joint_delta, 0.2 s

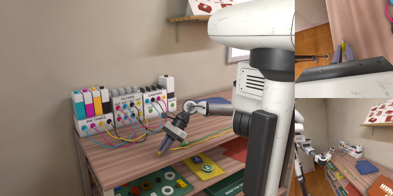R joints 77 76 -98 130 -80 59 -41, 600 85 31, 3 66 -75, 100 -4 0, 13. Torso joints 620. Base. Camera -80 507 532, 84 -45 -31, -49 -87 -6

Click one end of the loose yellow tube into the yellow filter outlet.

R490528553497517497567487 B500500500
